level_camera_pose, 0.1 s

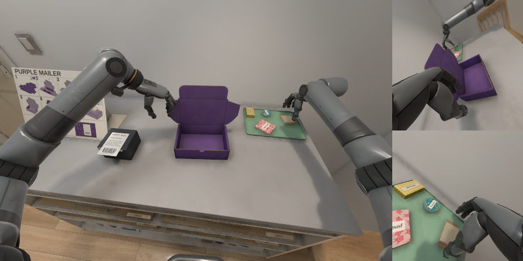R 472 465 595, 1 100 2, 6 -2 100, 83, tips 17 -2 124, 28 98 125, 6 96 125, -17 96 121. L -129 354 439, 0 100 0, -95 0 -32, 40, tips 17 -18 124, 26 -74 125, 6 -75 125, -15 -75 121. Base. Camera 1385, 0 71 70, 100 0 0
R618616399501600502506498600083t500500500i500500500m500500500r500500500 L468588360500600500405500468040t500500500i500500500m500500500r500500500 B500500500

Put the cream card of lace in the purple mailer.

R621617401502600503509497600095t500491498i501506499m500509500r499509500
